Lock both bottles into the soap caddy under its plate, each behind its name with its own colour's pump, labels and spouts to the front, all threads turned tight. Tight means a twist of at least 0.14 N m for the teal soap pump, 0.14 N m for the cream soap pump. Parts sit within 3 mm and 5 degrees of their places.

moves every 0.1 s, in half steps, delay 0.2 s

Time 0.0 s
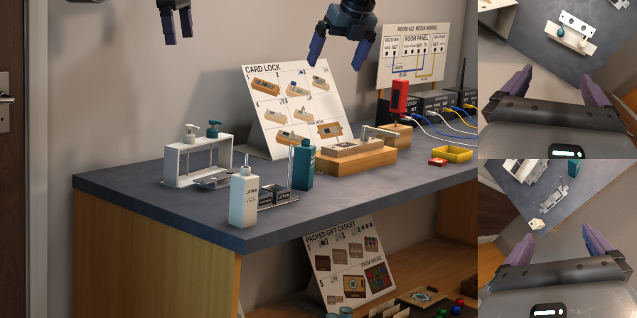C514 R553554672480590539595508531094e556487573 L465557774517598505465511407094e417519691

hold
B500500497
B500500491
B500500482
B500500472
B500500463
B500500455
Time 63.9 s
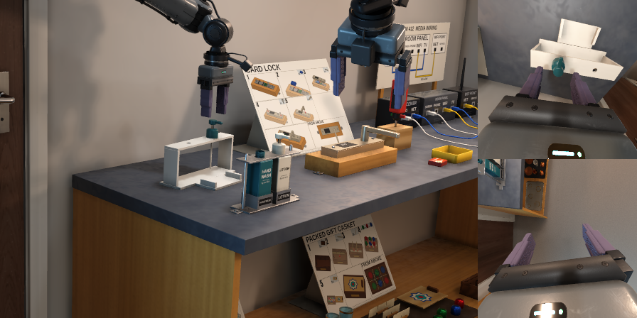C514 R556554573513590542589508455094e489487500 L490609771500600500442500419056e435514720

L500540502e517498508
L500532500500500500460
L500520500500500500460
L500508500502500500460
L500502500502500500460
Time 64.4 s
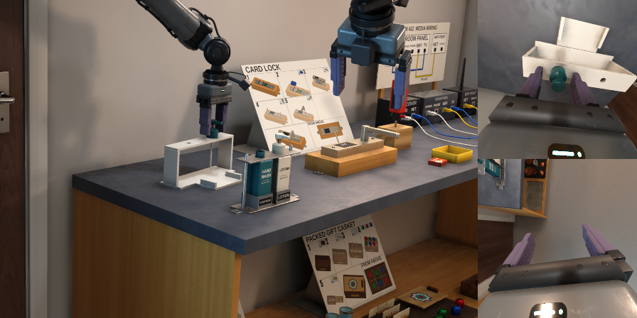C514 R556554573513590542589508455094e489487500 L490619771499600500442500419053e440514721

L500502498500500500461
L500502500
hold
hold
L500474500
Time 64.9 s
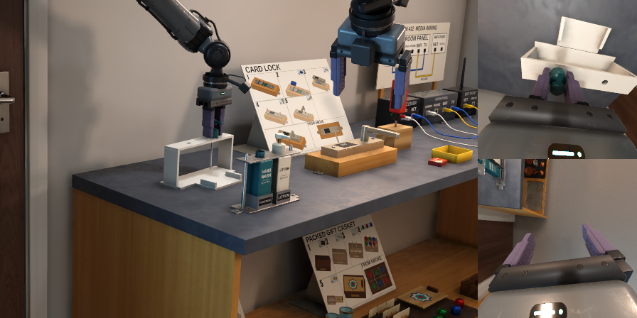C514 R556554573513590542589508455094e489487500 L490619771500600501442500419031e439514721

L500442500
L502412500
L503396497e500522452
L507396488e535534425
L513412470e565536407
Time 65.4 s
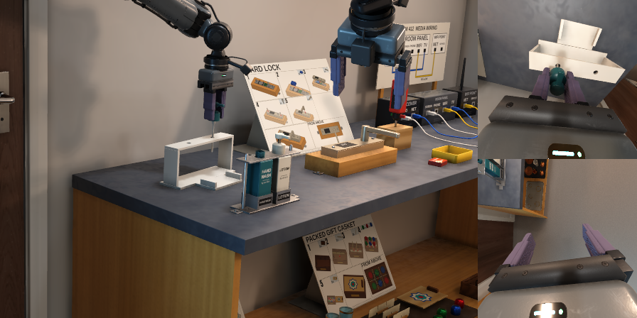C514 R556554573513590542589508455094e489487500 L490598771500600501442501419031e435517715

L526438440499504502500e568530396
L537462410499506502500e549522394
L546480395500506502500e522514410
L547492395500506502500e501508430
L549496394498506500500e492502444
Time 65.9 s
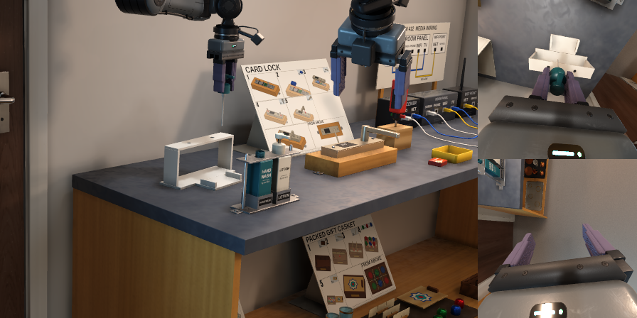C514 R556554573513590541589508455094e489487500 L498585753500600501439501421031e448524688

L549498393498506499500e484500454
L547500395500506500500e474500463
L548500397500506500500e472502472
L546502397498504499500e470500481
L544504404498504499500e474498494
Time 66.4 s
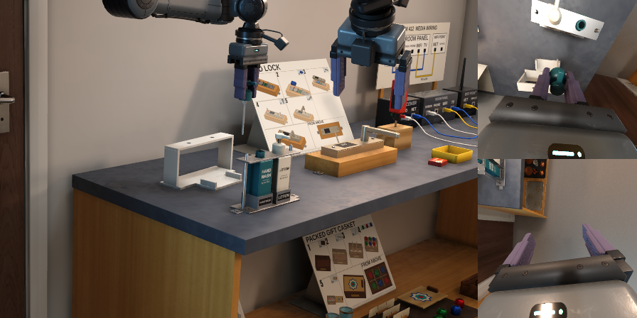C514 R556554573513590542589508455094e489487500 L513585721499600501435500424031e442524677

L532506430500504500500e481500505
L520508458e488500509
L511508479500502498500
L504506491
L500504498
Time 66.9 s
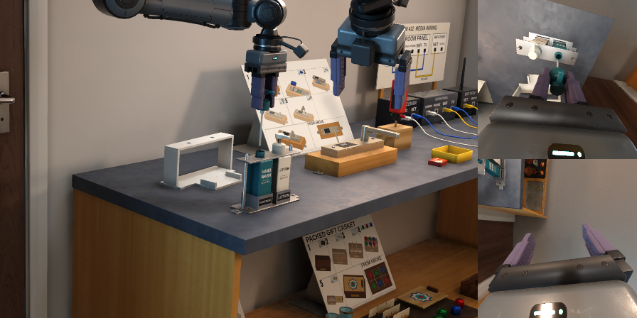C514 R556554573513590542589508455094e489487500 L520587706500600501433500426031e438524678

hold
hold
hold
L500520500
L500542500
L498554500
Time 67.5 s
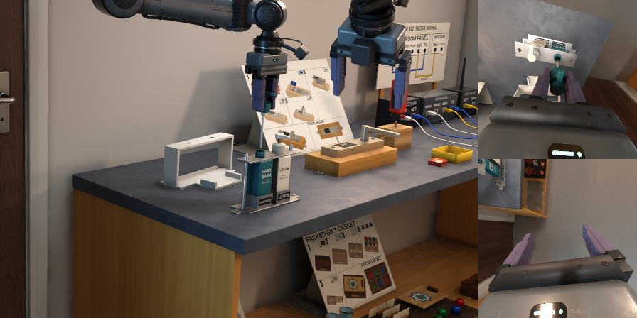C514 R556554573513590542589508455094e489487500 L520589706500600500433500426031e437524679

L500558500
L502560500e498498523
L500558500e502500516
L500548500e504500517
L500534502
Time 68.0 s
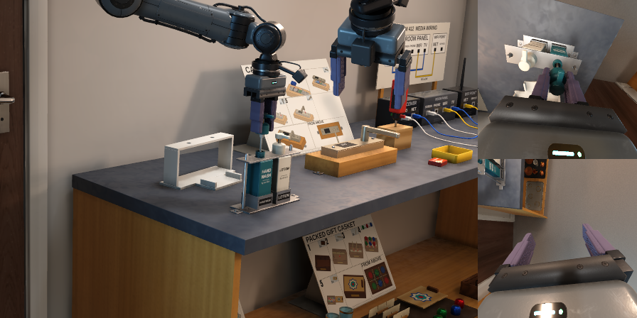C514 R556554573513590541589508455094e489487500 L519605706500600500433500426031e437524687

L500520500
L500508498
L500502500
hold
hold
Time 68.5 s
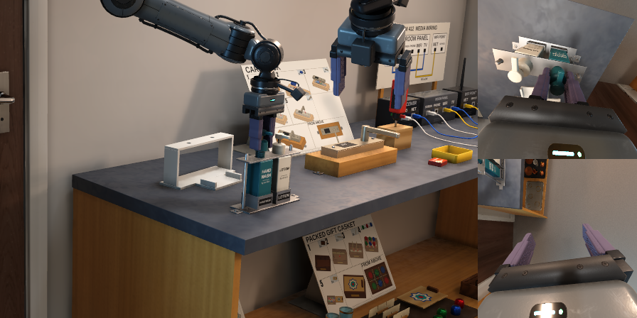C514 R556554573513590542589508455094e489487500 L520610706500600500433500426031e438524690

L500500500
L500502500
L500502500500498500500
L500506500
L500508500
L500510500
L500510500
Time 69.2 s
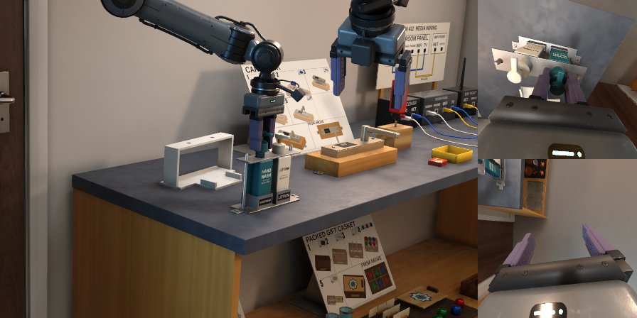C514 R556554573513590542589508455094e489487500 L519611706500600500433500426031e438524690

L500508498
L500504500
L500500500
hold
hold
hold
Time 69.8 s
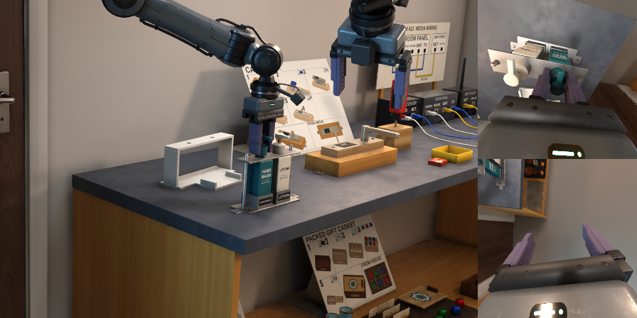C514 R556554573513590542589508455094e489487500 L519613706500600501433500426031e438524690

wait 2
L500500500500526500500
L500500500500556500500
L502500500500582500500
L502500500500600500500e511488559
L502500500500608500500
L502500500500610500500
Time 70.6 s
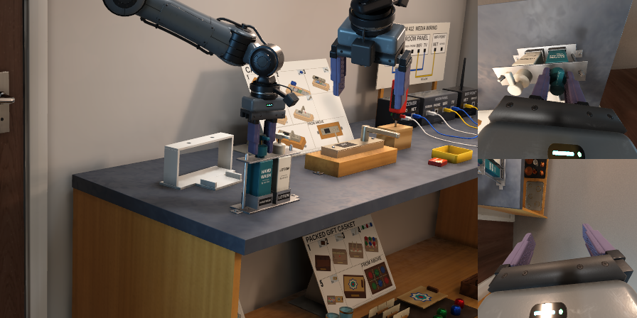C514 R556554573513590542589508455094e489487500 L519613706500600501403500476031e439522699

L500500500500610500500
L500500500500610498500e528474569
L500500500500610500500
L502500500500610500500
L502500500500610500500
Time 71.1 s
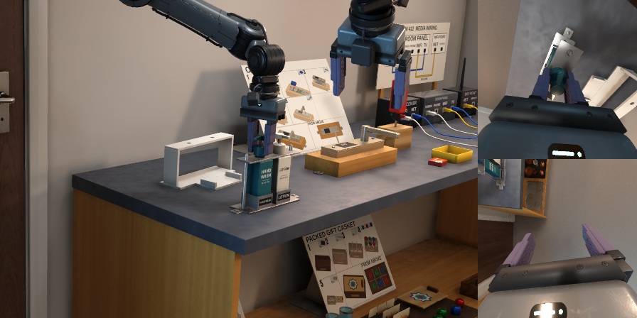C514 R556554573513590542589508455094e489487500 L519613706501600500432500573031e446516718

L502500500500610500500
L502500500500610500500
L500500500500610500500
L500500500500608500500
L500500500500610500500
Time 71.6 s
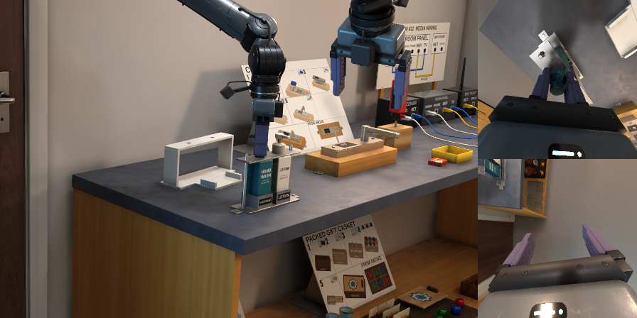C514 R556554573513590542589508455094e489487500 L519613706500600499521500598031e455508729

L502500500500610500500
L502500500500610500500
L502500500500610498500
L500500500500610498500
L502500500502610500500
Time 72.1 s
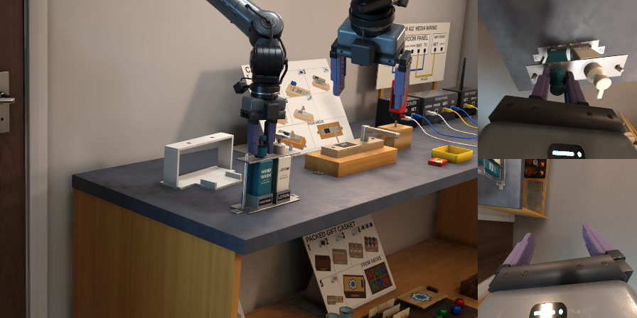C514 R556554573513590542589508455094e489487500 L519613706500600499596501529031e464501735

L502500500502610500500
L502500500500610498500
L502500500500610498500
L502500500500610498500
L502500500500610498500
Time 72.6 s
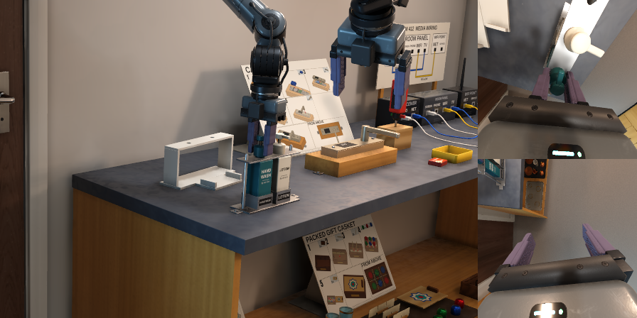C514 R556554573513590542589508455094e489487500 L519613706499600500572500430031e471495738

L502500500500610498500
L502500500500612500500
L502500500500612500500
L502500500500606498500
L500500500500588498500
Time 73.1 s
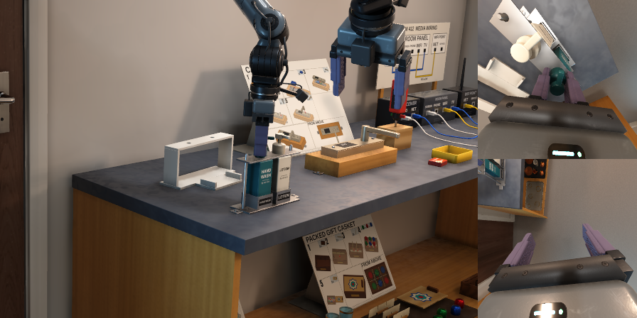C514 R556554573513590542589508455094e489487500 L519613706499600501473500404031e478490739

L502500500500566500500
L502500500500536500500
hold
L500500500500502498500
hold
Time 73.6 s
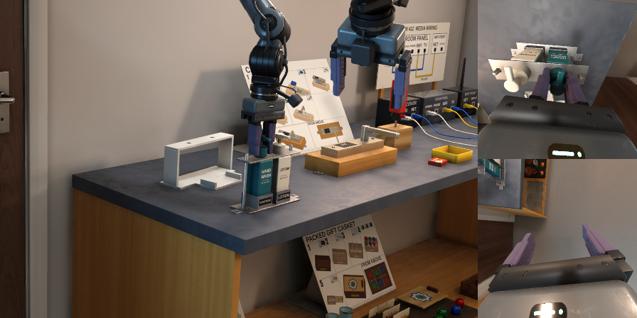C514 R556554573513590542589508455094e489487500 L519613706500600501423500437031e481488739

hold
L502500500500500500513
hold
hold
hold
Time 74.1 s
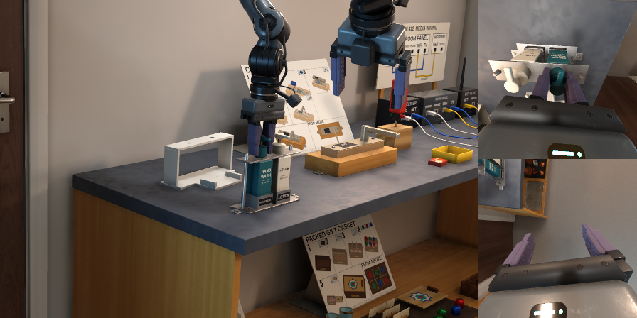C514 R556554573513590542589508455094e489487500 L519613706500600501422500437031e481488739

hold
hold
L498498500500500500514
L498486500
L500476500500496500510
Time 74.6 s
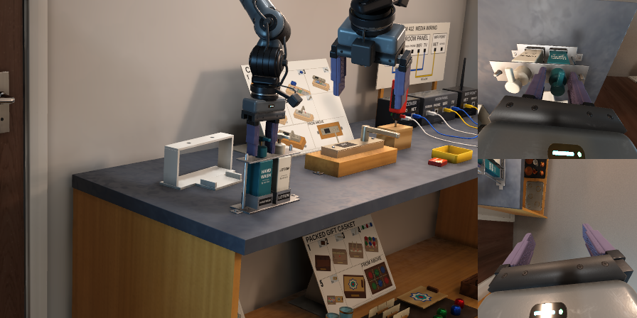C514 R556554573513590542589508455094e489487500 L520613706500600501422501437051e481488739

L500480500500474500500
L500488500500448500500
L500496500500422500500
L500498500500402500500
L500500500500394500500
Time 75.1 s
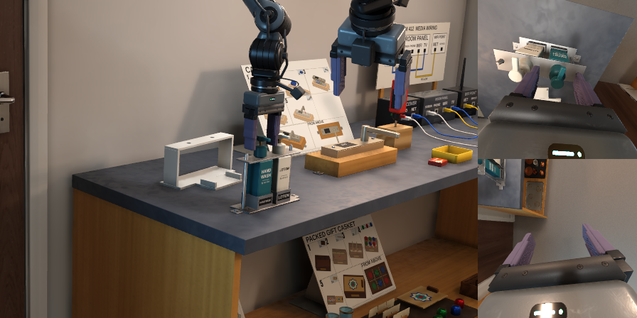C514 R556554573513590542589508455094e489487500 L519609706500600501443501418068e478487741

L500500500500392500500
L500500500500392500500
L498500500500394500500
L500502500500392500500e483514496
L500502498500392500500
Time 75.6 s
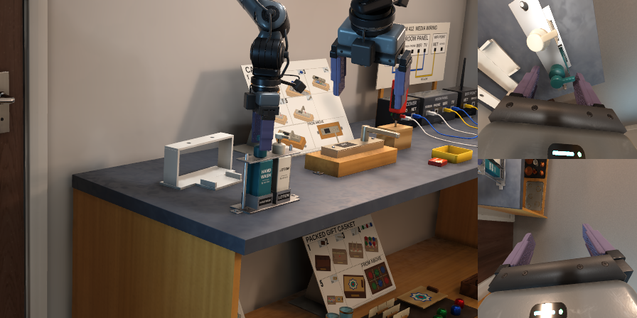C514 R556554573513590542589508455094e489487500 L519609706500600500540500409068e472492740

L500500498500392500500
L500500500500392500500
L500500502500394500500
L500500500500392500500
L500500500500392498500
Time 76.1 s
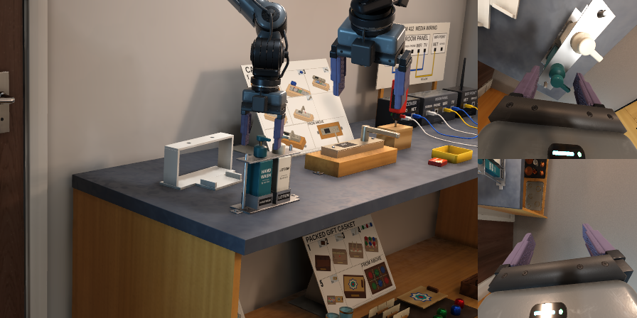C514 R556554573513590542589508455094e489487500 L520609706500600500600500499068e466497739

L500500500500392498500
L500500500500392500500
L500500498500394500500
L500502500500394500500
L500502500500392500500
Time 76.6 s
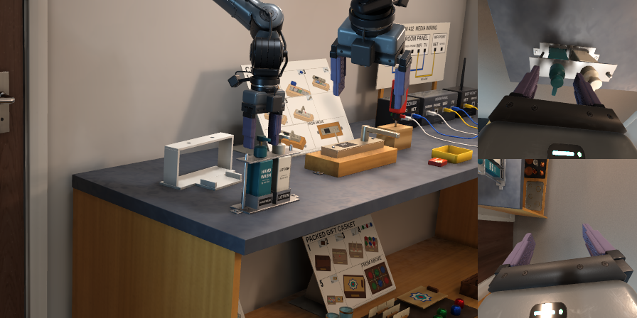C514 R556554573513590542589508455094e489487500 L520609706501600500551500586068e458503735

L500500500500392500500
L500500500500394500500
L500500500500392498500e472524470
L500500498500392498500
L500500500500394500500
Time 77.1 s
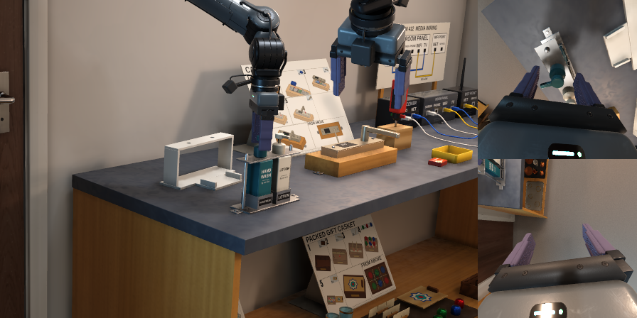C514 R556554573513590542589508455094e489487500 L519609706501600500461500592068e450510726

L500500500500394500500
L500500500500392500500
L500500500500392500488
L502500500500394500500
L502500500502398500500e471526419
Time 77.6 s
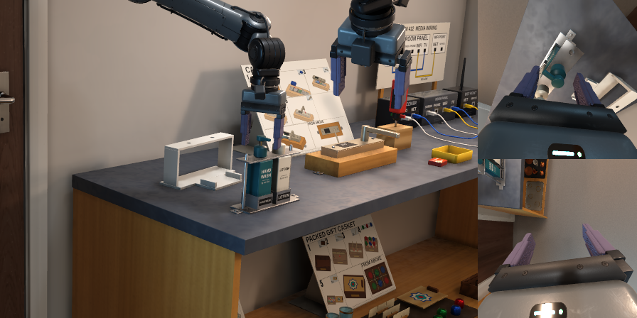C514 R556554573513590542589508455094e489487500 L519609706500600500401500513068e443519711

L500500500502414500500e473520420
L498502499500436500496e482512438
L502510501501466498500
L502518501
L500518502
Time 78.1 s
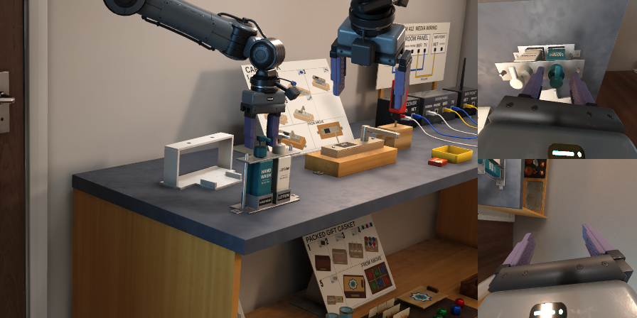C514 R556554573513590542589508455094e489487500 L519609706500600500422500438052e438523694

L502514500500502500460
L501510498500500500460
L500504500500500500463
hold
hold
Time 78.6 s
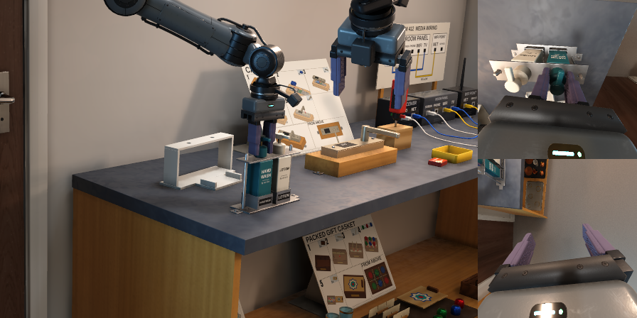C514 R556554573513590542589508455094e489487500 L519613706500600501423501437031e439523695

hold
L500502500502526500500
L500502500502554500500
L500502500500580500500
L500502500500600500500
L500502500500608500500
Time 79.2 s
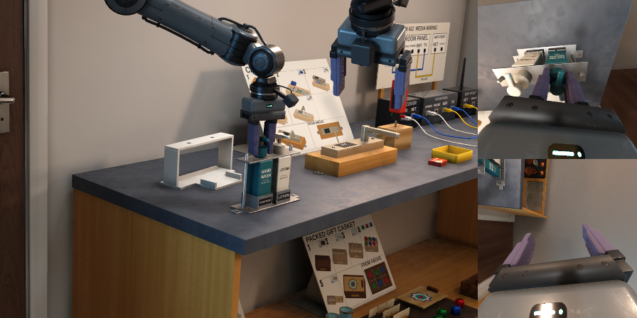C514 R556554573513590542589508455094e489487500 L519613706500600501408501460031e440522701

L500502500500610500500e527476572
L502502500500610500500
L502502500500610500500
L500502500500610500500
L500502500500610500500
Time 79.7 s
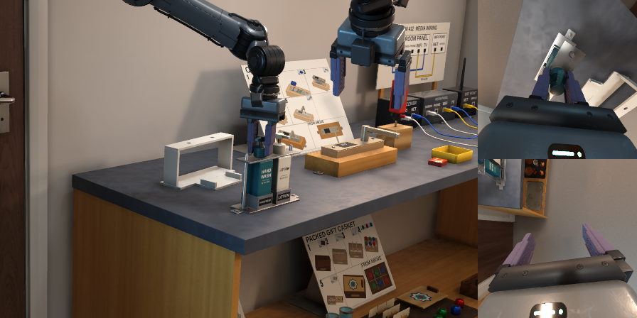C514 R556554573513590542589508455094e489487500 L519613706500600500419500558031e447516718

L502502500500610500500
L502502500500608500500
L502502500500608498500
L500502500500610498500
L502502500502610500500
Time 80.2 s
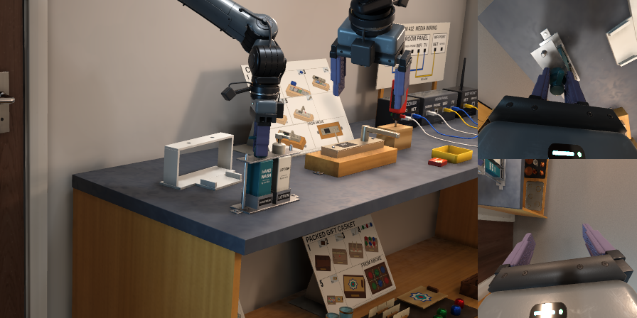C514 R556554573513590542589508455094e489487500 L519613706500600499519501598031e455508729

L502502500502610500500
L502502500500610500500
L502502500500608500500
L501502498500608498500
L501502498500610498500
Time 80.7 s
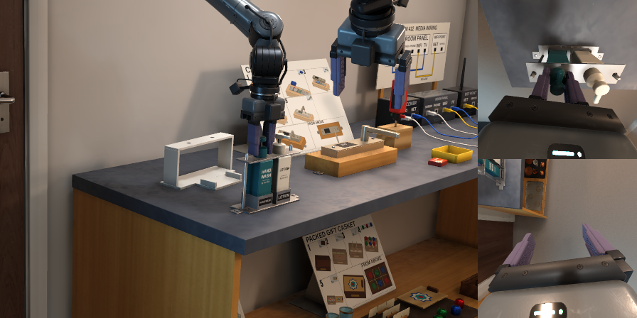C514 R556554573513590542589508455094e489487500 L519614706500600499590501543031e464501735

L501502498502610500500
L501502498500610500500
L500502498500608500500
L500502498500608498500
L500502498500608500500
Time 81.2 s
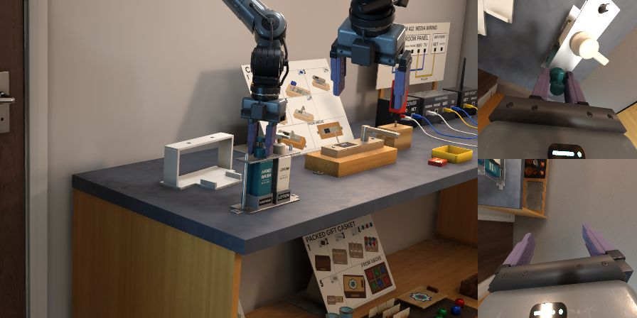C514 R556554573513590542589508455094e489487500 L519614706499600500582501443031e471496738

L500502498500608500500
L500502500500608500500
L500502500500608500500
L500502500500608500500e529478501
L500500500500606500500
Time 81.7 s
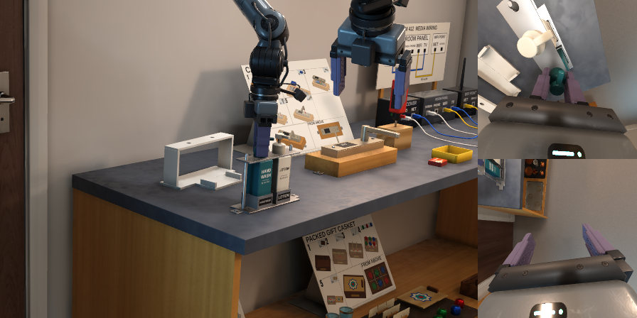C514 R556554573513590542589508455094e489487500 L520614706500600501483501402031e478491738

L500500500500588500500
L500500500500566500500
L500500500500546500500
L500500500502530500500
L500500500502516500500
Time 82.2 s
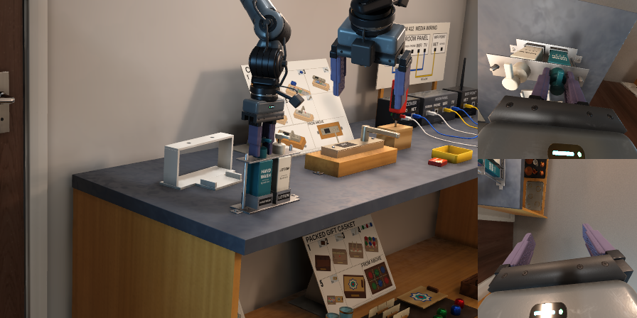C514 R556554573513590542589508455094e489487500 L519614706500600500423500436031e483487738

L502500500
hold
hold
L502500500500514500500
L502500500500526500500
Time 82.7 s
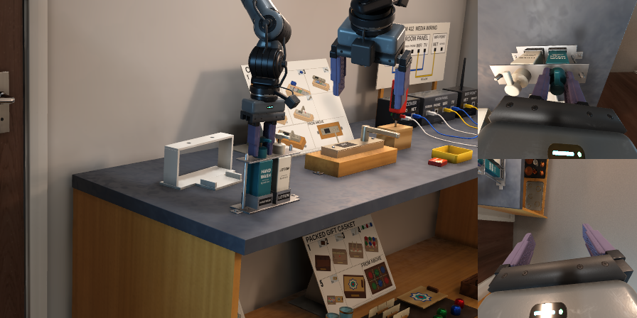C514 R556554573513590542589508455094e489487500 L519614706500600501418501443031e484486738

L500500500500530498500
L500500502500528498500
L500500502500520500500
L500500502
hold
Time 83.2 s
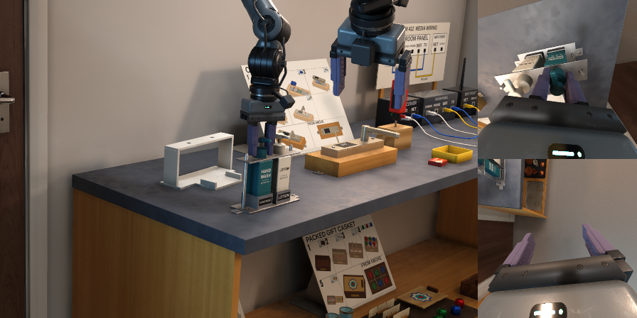C514 R556554573513590542589508455094e489487500 L519614706500600500408501461031e485485738

hold
L500500502502504500517
hold
L500500502500502500500
hold
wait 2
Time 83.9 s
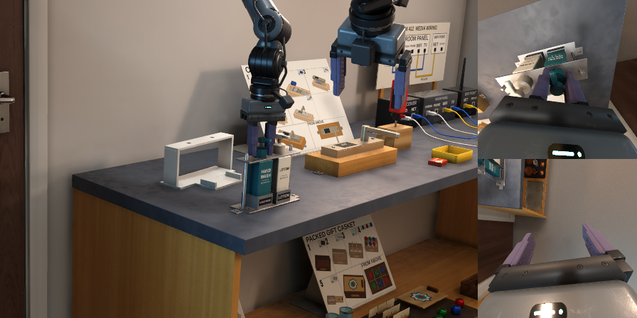C514 R556554573513590542589508455094e489487500 L519614706500600501408500462042e485485738

hold
hold
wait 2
L500478498
L500452498
L504428501501500498500
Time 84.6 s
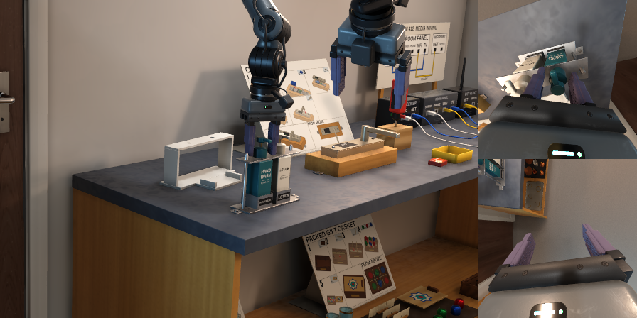C514 R556554573513590542589508455094e489487500 L519612706500600501407501462048e485484739

L511414501502500493540
L534416504507500480540
L561424505513500462540
L579436503516502450540
L580450504518502448528
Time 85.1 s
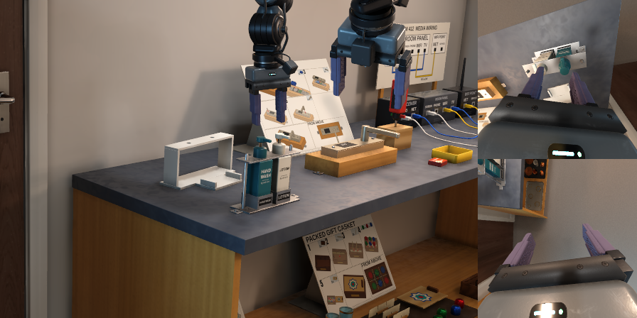C514 R556554573513590542589508455094e489487500 L527590707517598506409518463066e480473749

L561466505512500460500
L536480503508500475500
L521490501505500486500
L508498500502500493500
L504500501
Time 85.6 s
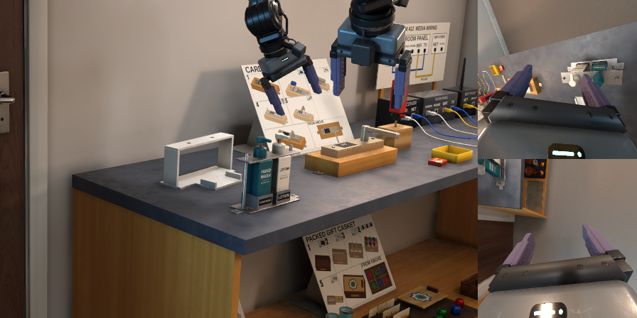C514 R556554573513590542589508455094e489487500 L541582708547587517420550467094e478471751

L502500500
hold
hold
hold
hold
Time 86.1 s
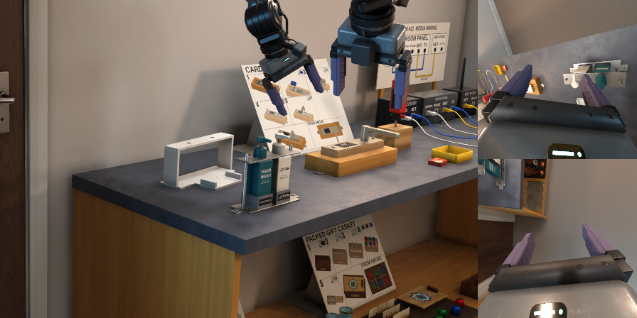C514 R556554573513590542589508455094e489487500 L542582708548586517420550467094e478472751

hold
hold
hold
hold
hold
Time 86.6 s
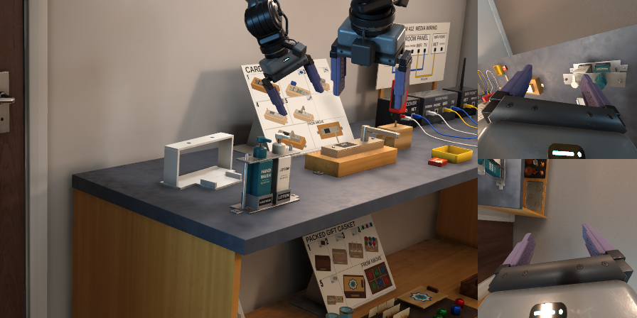C514 R556554573513590542589508455094e489487500 L542582708548586517420550467094e478472751

done
